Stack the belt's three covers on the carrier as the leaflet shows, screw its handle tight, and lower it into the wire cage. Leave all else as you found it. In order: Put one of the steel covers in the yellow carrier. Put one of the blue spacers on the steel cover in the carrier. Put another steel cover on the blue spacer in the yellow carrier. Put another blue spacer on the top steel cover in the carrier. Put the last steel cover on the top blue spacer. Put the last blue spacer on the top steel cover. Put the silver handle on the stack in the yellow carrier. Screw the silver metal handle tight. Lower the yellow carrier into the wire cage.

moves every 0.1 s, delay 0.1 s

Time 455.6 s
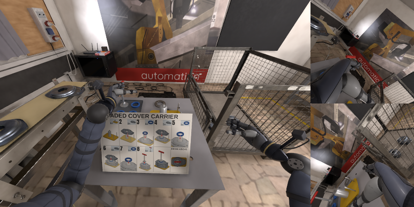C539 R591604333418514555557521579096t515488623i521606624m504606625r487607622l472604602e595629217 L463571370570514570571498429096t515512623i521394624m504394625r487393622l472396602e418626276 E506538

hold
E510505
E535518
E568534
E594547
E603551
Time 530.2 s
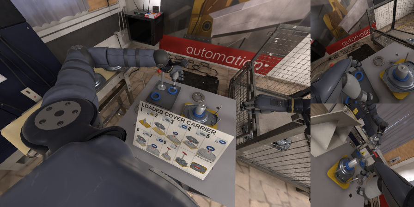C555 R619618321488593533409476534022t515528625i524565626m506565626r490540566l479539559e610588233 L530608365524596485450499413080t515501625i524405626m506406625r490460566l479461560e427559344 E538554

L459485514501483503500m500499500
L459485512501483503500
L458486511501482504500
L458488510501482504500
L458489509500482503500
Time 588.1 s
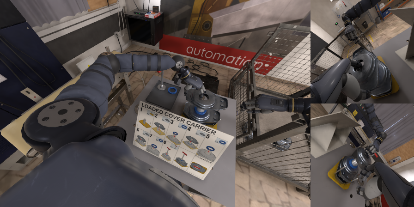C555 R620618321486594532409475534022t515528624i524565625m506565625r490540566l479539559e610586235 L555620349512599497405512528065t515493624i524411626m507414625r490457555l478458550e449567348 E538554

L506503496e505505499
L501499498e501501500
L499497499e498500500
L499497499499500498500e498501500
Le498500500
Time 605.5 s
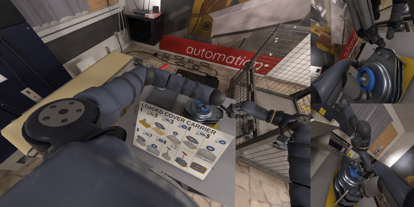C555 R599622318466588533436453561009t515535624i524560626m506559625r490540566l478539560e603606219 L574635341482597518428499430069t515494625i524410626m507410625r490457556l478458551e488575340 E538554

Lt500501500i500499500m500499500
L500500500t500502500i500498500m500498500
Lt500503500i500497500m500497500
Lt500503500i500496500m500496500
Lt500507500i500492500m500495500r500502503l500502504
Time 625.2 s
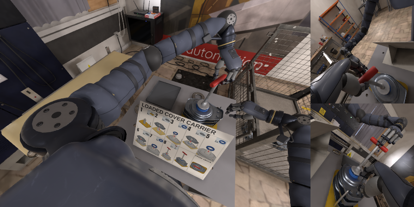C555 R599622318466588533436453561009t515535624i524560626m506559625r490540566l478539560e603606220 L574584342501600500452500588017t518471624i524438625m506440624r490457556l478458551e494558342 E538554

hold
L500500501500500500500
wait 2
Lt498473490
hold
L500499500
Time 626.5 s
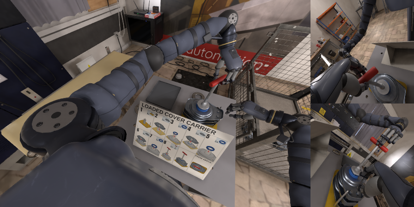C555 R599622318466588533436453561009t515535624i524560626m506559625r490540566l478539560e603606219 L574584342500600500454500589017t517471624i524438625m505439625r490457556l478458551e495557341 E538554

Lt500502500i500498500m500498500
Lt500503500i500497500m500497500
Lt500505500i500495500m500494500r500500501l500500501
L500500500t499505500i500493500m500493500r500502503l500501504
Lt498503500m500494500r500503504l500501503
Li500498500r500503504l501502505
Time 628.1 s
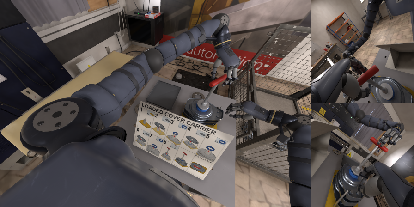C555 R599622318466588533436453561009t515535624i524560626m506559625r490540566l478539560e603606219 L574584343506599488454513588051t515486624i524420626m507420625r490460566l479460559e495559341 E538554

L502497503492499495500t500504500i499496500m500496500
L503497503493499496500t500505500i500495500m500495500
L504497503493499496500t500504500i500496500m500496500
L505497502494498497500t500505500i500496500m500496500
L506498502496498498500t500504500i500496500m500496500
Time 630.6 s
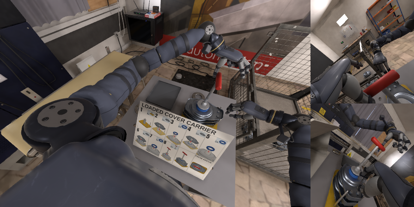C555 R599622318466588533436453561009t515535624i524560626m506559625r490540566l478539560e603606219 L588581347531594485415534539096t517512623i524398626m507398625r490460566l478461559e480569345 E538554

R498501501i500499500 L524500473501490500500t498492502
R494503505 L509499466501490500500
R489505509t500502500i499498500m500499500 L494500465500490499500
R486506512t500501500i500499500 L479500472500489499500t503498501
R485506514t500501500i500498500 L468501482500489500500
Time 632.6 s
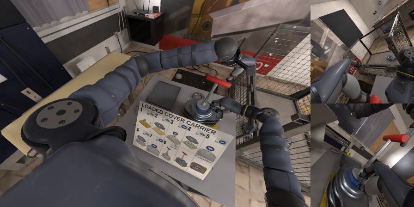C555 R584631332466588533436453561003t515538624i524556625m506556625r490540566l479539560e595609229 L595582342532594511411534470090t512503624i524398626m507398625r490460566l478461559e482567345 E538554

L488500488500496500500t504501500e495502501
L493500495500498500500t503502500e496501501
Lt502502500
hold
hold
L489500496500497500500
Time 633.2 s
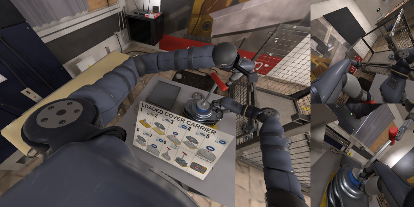C555 R584631332466588533436453561003t515538624i524556625m506556625r490540566l479539560e595609229 L591582337532594513413534465090t516503625i524398626m507398625r490460566l478461559e480568345 E538554

L478500495500493500500
L468500501500491500500
L464499512500489501500
L468499525500488501500
L477500534500487500500t498502499
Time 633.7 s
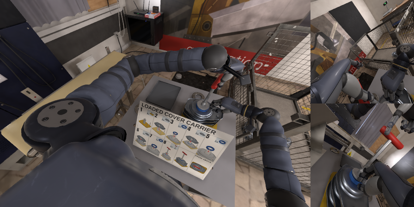C555 R584631332466588533436453561003t515538624i524556625m506556625r490540566l479539560e595609230 L579582339530594517418534455089t518502625i524398626m507398625r490460566l478461559e472569347 E538554

L491500539500487500500t496501499e492496502
L504500540500488501500e505493501
L518499534500488501500t495498500
L528500524500488500500
L533500509501488500500t498497501
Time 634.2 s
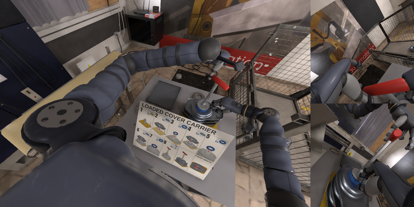C555 R584631332467588533436453561003t515538624i524556625m506556625r490540566l479539560e596609229 L576581358525594522430533436094t516507624i524398626m507398625r490460566l478461559e471567348 E538554

L533500495501488500500
L527500481501488500500
L518499471501488499500t503498500
L504500465501487499500t504500500e525497489
R500500500 L490500464500487500500t505501500
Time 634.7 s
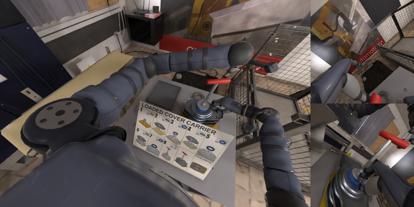C555 R584631332466588533436453561003t515538624i524556625m506556625r490540566l479539560e595609229 L590581355519594528446534423089t512503625i524398626m507398625r490460566l478461559e492566341 E538554

R499503500 L476500470500488500500
R499507500 L466501479500488500500t503503500
R499509500 L460501493500487501500
R499509500 L459500507500487501500
R500508500 L465500521500488501500t497501499e478500510
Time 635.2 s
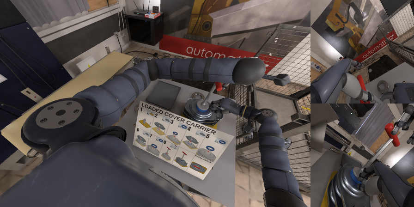C555 R584634332466588533436453561003t515538624i524556625m506556625r490540566l479539560e595609230 L577582343513594532466535412090t519503625i524398626m507398625r490460566l478461559e493568340 E538554

R500506500 L473500531499488501500e482498508
R500505500 L487499536499488501500t495499500e492496504
R499506500 L500500537500488500500t495498500e503494500
R499508500 L510500529501490500500
R499509500 L514500519500492500500
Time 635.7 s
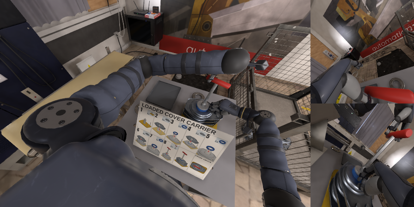C555 R585636332467588533436453561002t515539624i524556625m506556625r490540566l479539560e594610230 L566582359505594533487534407094t515507624i524398626m507398625r490460566l478461559e487567344 E538554

L514500512500494500500
R498507501t500495501 L513501508500495500500t502498501
Rt500494502 L511501504501497500500t503498501
Rt500493502 L508500502501498500500t504498501
Rt500492502 L501497500
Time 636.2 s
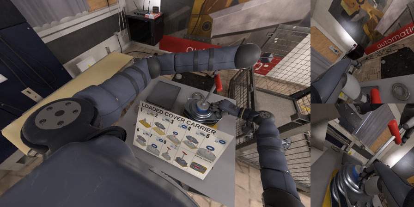C555 R585637332467588533437453561000t515542623i524556625m506556625r490540566l479539560e594610230 L572582365501594534497534406092t512505624i524398626m507398625r490460566l478461559e495565341 E538554

Rt500492502 L495494498t505500500
Rt500491503 L496487495499499499500
Rt500490503 L499482491t501502501i500501500m500501500e505486500
L502487488497497498500t499502500e502476502
Rt499490502 L501496486494495496500t498500500i500502500m500503500e500470503
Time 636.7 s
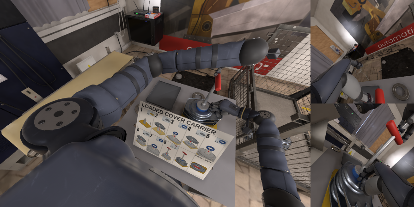C555 R585636332466588533437453561001t515540624i524556625m506556625r490540566l479539560e594610230 L572576362501594534499534406091t517505624i524399626m507398625r490460566l478461559e496562340 E538554

L500501485492494495500t499495500i500500501e500471502
Rt500492502e498501499 L499503484491493495500t499498500i500502500m500503500e500477500
L499504483490493494500t500495501i500502500m500503500e502482499
Rt500495502 L500505483490493494500t500488501i500506501m500507500r500500497l501500498e501485499
L500505484491493494500t499500500i500499500m500501500r500499500l501500500e501489499
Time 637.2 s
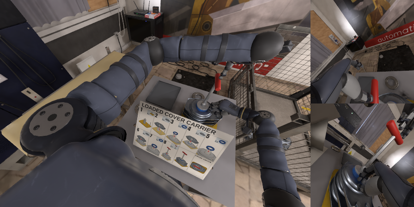C555 R585637332467588533436453561005t515536625i524556625m506556625r490540566l479539560e594610230 L572576352507597521512520403085t515502625i524402626m507403625r490460566l478461559e496549341 E538554

Rt500496501 L500504484491493495500t500495500i500502500m500504500r500500499l500500499e501494499
L500503486492494495500t500505499i500500499m500499500r500500501l500500501e501495499
Rt500497500 L500503488493495496500i500502499r500500501e501495499
L500503492495496497500t500501500i500499500m500501500e499496500
R498507501t501498500 L500502495496497498500t500502500i500501500m499500500e500498500
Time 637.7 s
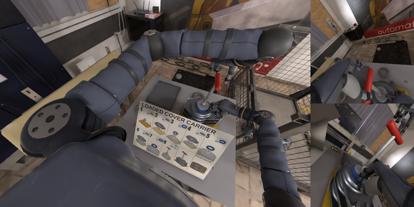C555 R585636332467588533436453561005t514536625i524556625m506556625r490540566l479539560e594610230 L572577343515599508525504403079t515499625i523405626m507406625r490460566l479461559e497545341 E538554

Rt501498501 L500502498e500499500
L500501500m500499500
Rt501498501
hold
Rt501498500
Rt501499500
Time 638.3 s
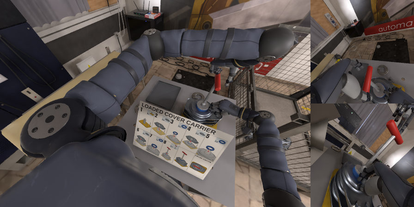C555 R585637332467588533436453561004t515536625i524556625m506556625r490540566l479539560e594610230 L572578341516599505528500404080t515501625i523406626m506406625r490460566l479461559e497544341 E538554

hold
L500501502
hold
Rt501500501
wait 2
R497507501 L500507501
R497508501 L500513501e498501501
R497509501 L500516502499500499500e495495502
R497510501t501499500 L500515502e497493501
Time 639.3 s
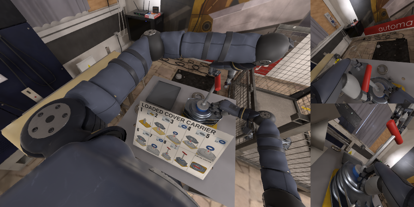C555 R585637332467588533436453561003t515538625i524556625m506556625r490540566l479539560e594610230 L572582342516599505528500404080t515501625i523406626m506406625r490460566l479461559e496545341 E538554

R496511502 L499514502e497495501
R496511502 L500511502e497497501
R496511502 L500507503e500499500
Rt500496501 Le500500500
hold
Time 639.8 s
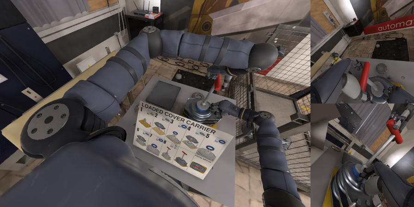C555 R586638332467588533436453561001t516540624i524556625m506556625r490540566l479539560e594610230 L572587342517598505528500404080t515501625i523406626m506406625r490460566l479461559e495543342 E538554

R495510502
Rt500495501
Rt499494501
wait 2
Rt499494502 L500501503
hold
Rt500494503
Rt500493503
L500502502500503500500e497496501
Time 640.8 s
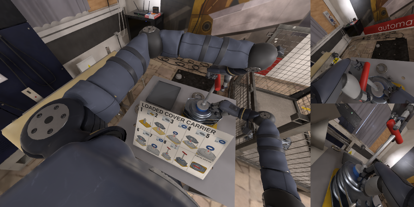C555 R586638332467588533437453561002t515539623i524556625m506556625r490540566l479539560e594610230 L572587342517598505528500404080t515501625i523406626m506406625r490460566l479461559e495543342 E538554

L501502502500506500500e495489501
L501501502500511501500
L500500503500515502500e489492504
Rt499492501 L500501504500517502500
L500501504499518503500m500501500
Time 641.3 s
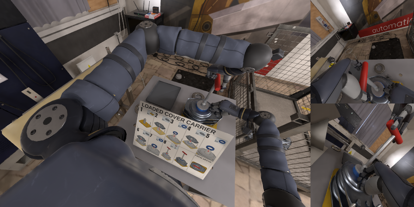C555 R586637332467588533437453561002t515539624i524556625m506556625r490540566l479539560e594610230 L572588342516599503516500401080t515501625i523406626m506406625r490460566l479461559e492539343 E538554

L501501504499519503500t499494500i501503500m500503500r500500499l500500499
Rt499492502 L501500503500519503500t499488501i500506501m500506500r500500497l500500497
L501501503500519503500t499486501i500507501m500506500l501500497
L501501503500519503500t499492500i500503500m500502500r500500497
Rt499492502 L501501504501518503500t498499500i501500500m500499500r500500497l501499498
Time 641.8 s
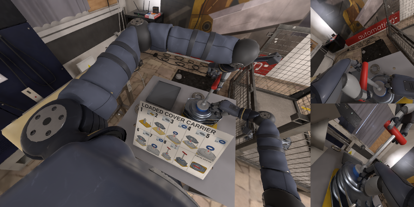C555 R585637332467588533437453561002t515538624i524556625m506556625r490540566l479539560e594610230 L573587343510599498479500402068t517493626i523409626m506411625r490460564l479461557e485539345 E538554

L501501504501518503500t498503499m500497500l500500498
L501501503501518503500t498503499i501498500m500497500r500499497l500499498
Rt499491503 L501501503501519503500t498503499m500497500r500499499
L501501503501519502500t497503500i501498500l500500501
L501501502502519502500t497503500r500500502
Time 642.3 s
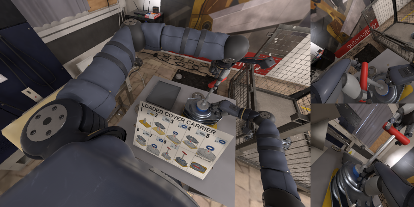C555 R585637332467588533437453561002t515538624i524556625m506556625r490540566l479539560e594610230 L573587343503600498447500415072t518495625i523408626m506408625r490459560l479460554e480540347 E538554

L501501502502519502500m500499500l500501502
L502501503501519501500r500500502l500500502
L502501503500519500500t497501500r500500502
L501501503500519500500
Rt499491501 L501501503500519500500r500500501l501501501
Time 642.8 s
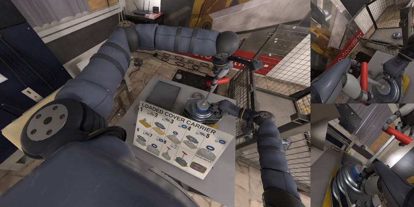C555 R585637332467588533437453561002t515538625i524556625m506556625r490540566l479539560e594610230 L573587344501600500422501438077t519499625i522407626m506407625r490459563l478460557e475542349 E538554

L501501503499519500500r500500501
L501502502499519500500
L501502502500519500500e495501501
L501501502500520500500t494499500
L502501502500520500500t494498500r500500499
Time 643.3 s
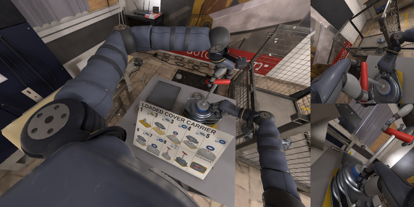C555 R585637332467588533436453561003t516538624i524556625m506556625r490540566l479539560e594610230 L574587344500600500407500463078t521499625i522407626m506407625r490459564l479461558e471544350 E538554

L502502502500520500500l500499499
Rt498492502 L502502502500521500500
L501501502500518500500r500500499
L501501502500513500500
L501502501499510500500t491498500
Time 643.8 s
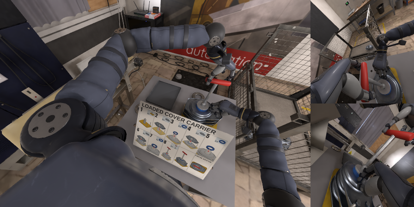C555 R585637332467588533436453561003t515538624i524556625m506556625r490540566l479539560e594610230 L574587344500600500400500498078t524500625i521407626m506407625r490459563l479460557e471547350 E538554

L501502501499509500500
L501501501500508500500t490499500
L501501501500509500500r500500501
L501501501500509500500i504500500l500500501
Rt498493502 L501501501500509500500
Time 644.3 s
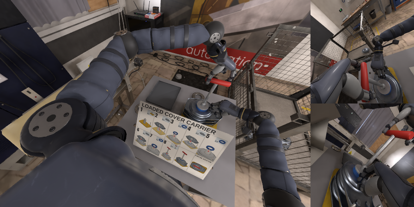C555 R585637332467588533436453561003t515538624i524556625m506556625r490540566l479539560e594610230 L574587344500600500401500510078t525500625i520407626m506407625r490459563l479460557e472548350 E538554

L501501501500509500500
L501501501500509500500t489499500
L501502501500509500500r500500501
Rt497493503 L501502501500510500500
L500501501499510500500
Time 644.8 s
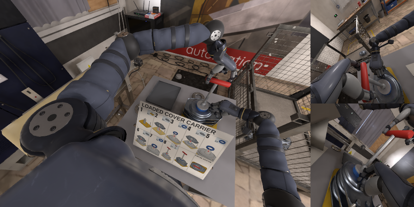C555 R585637332467588533436453561002t516538624i524556625m506556625r490540566l479539560e594610230 L575587344501600500402501521079t528500624i519407626m506407625r490459564l479460558e473550350 E538554

L500501501499510500500l500501501
Rt497492501 L501501501500510500500
L501501501500510500500
Rt497491501 L501501501500510500500m500499500e505500499
L501501501500510500500
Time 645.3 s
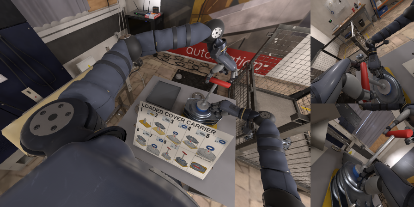C555 R585637332467588533436453561002t516539625i524556625m506556625r490540566l479539560e594610230 L575587344501600500405501532079t529500624i518407625m506407625r490459565l478461559e475551349 E538554

L500501501500510500500
Rt496491501 L500502501500509500500
L501502501500508500500
L500501500500508501500
L500502500499509501500
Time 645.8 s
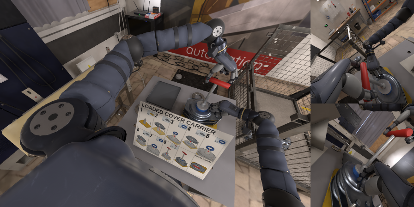C555 R585638332467588533436453561002t515538624i524556625m506556625r490540566l479539560e594610230 L575588344501600500408501540079t531500624i518407625m506406625r490459565l478461559e476552349 E538554

L501502501499509500500
L500501500500509500500
Rt496492502 L500502500500509500500
L500502500500509500500
L500501500500509500500
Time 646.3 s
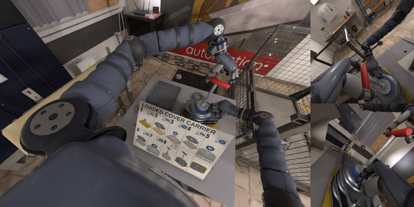C555 R585638332467588533437453561003t515538624i524556625m506556625r490540566l479539560e594610230 L575588344500600500412500547079t532500624i517407625m505406625r490459565l478461559e478552349 E538554

L500502500500509500500
L500502500500509500500
L500502500500511500500
L500502500500514500500
Rt496493502 L500502500500517501500
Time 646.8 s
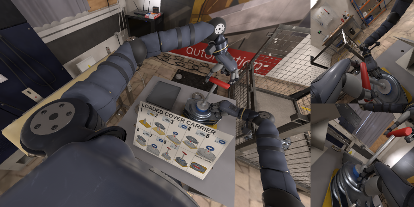C555 R585638332467588533436453561003t515538624i524556625m506556625r490540566l479539560e594610230 L575588344501600500415501553079t534500624i516407625m505406625r490459565l478461559e479553348 E538554

Rt496493503 L500502500500518501500
L500502500500518500500
L500502500500518500500
L501502502500515500500
Rt497492501 L500502502500511500500
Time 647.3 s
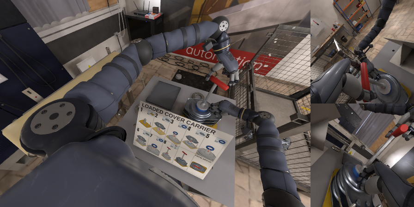C555 R585638332467588533436453561002t515539625i524556625m506556625r490540566l479539560e594610230 L575588344501600500429500570080t530501624i518406625m506406625r490459565l478461559e485554346 E538554

L500502501500509500500
Rt497491501 L500502501500509500500
Rt497491501 L499502501499509500500
L499502501499509501500
L499502501500509501500
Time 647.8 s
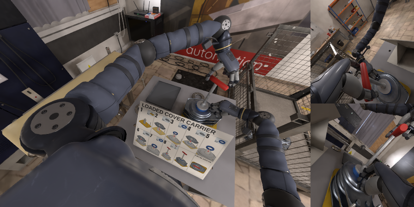C555 R585638332467588533436453561002t515538624i524556625m506556625r490540566l479539560e594610230 L575588344501600500435501576080t534500624i516406625m505406625r490459565l478461559e488554345 E538554

L499502501500508500500
hold
L499502501
hold
hold
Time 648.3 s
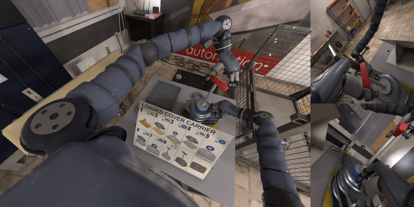C555 R585638332467588533436453561003t515538624i524556625m506556625r490540566l479539560e594610230 L576588344500600500438500578079t534500624i516406625m505406625r490459565l478461559e489553345 E538554

L499502501500501500500e497496501
L499502501500495500500e492498503
L499502502500490500500e487501504
R497510502 L500502502500486500500t485496500i505503500m501503500
R499504500 L500502502500484500500t489491501i504505500m500505500r500500499l501499499
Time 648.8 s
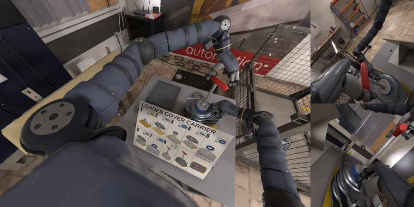C555 R585638332467588533436453561003t515538624i524556625m506556625r490540566l479539560e594610230 L575588343500600500429500571080t527501624i520406625m506406625r490459565l478461559e485553346 E538554

R502496497 L500503502499483500500t493482500i502511500m500511499r499500497l501499498
R505486495t500496501 L501502501499483500500t497472499i500515500m500514499l501500497
R507479492500501500500t502503499i500501500m500501500 L501501499500482500500t498469496i499515499m500515498r500500497l500500498e485494504
R508478486500503500500t502506499 L501500499501481499500t495506500i500495500m500495501r500501503l500501502
R509484485500504501500t502505499 L502499499500485499500t493516499r500501503
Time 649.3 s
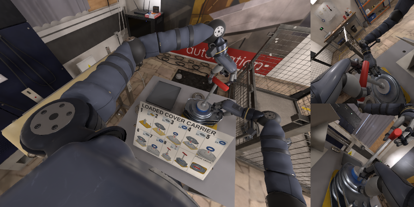C555 R587633329467589533437454562010t513531626i524556625m506556625r490540566l479539560e596609227 L575589343499600500410500544043t520480624i523423625m506422624r490460561l479460556e477552348 E538554

R506493492 L502499499500493500500t493520499r500500502
R501499499 L500501501500498500500t498508500r500500502l500500502
Lt501500501
Rt500501500 Lt502497501r500499501
hold
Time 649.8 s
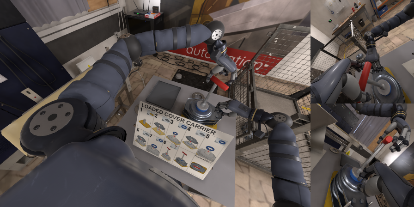C555 R589628325467588534439453564006t515536625i524557625m506557625r490540566l479539560e598610222 L575589343500600500405500531070t513497624i523413625m506413625r490460566l478461560e474551349 E538554

Lt501498500
R501499498t500494500i500506500m500506500 L500500500500498500500t500501500
R503495492500502500500t500487500i500512500m500512500 L500500500500494500500t501494500i500504500m500504500l501500499
R506490485500505500500i500511500 L499500499500489501500t500497500i500503500m500503500l501500500
R510485477500507500500 L499500498500485500500t500497500
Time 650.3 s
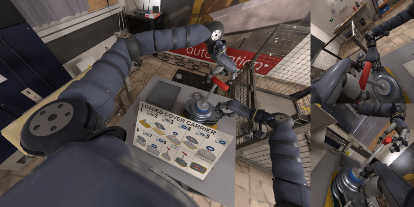C555 R589627324468588534440453565016t515531625i524563625m506563625r490540566l479539560e598610221 L575589343501600500404501527065t515494625i523414625m506413625r490459566l479461560e473550349 E538554

R513480471500509500500 L500501498501482500500t500494500i500504500m500504500l500500499
R514477465500511500500m500501500 L499501499500481500500t500501500i500501500m500501500l500499500
R515475462500512500500 L499500499500481500500t500497500i500505500m500505500
R516474462500512500500 L499500499500482500500t500494499m500504499
R516474462500511501500 L499501499500482500500t501482497i500508499m500508498r500500497l500500498e501489499
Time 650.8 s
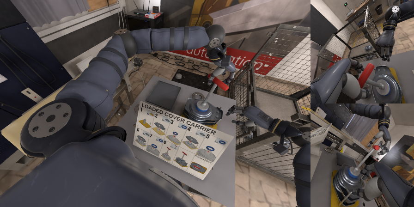C555 R596617308475588539452453575030t515524625i524569625m506569625r490540566l479539560e603610201 L574589342500600500400500495056t515489625i523418625m506418625r490459566l479461559e471547349 E538554

R516475461500511501500 L499501499500482500500t500498500i500503500m500503500r500501500l500501500
R517475461500512500500 L500501499500483500500t500499501i500504500m500504501
R517474462500512500500 L500500499500485500500t500496500i500503500m500502500r500500501
R516475462500511500500 L499500499500487500500t500501500i500501500m500500501
R515475463500511500500 L499501499500489500500t500497500i500502500m500502500
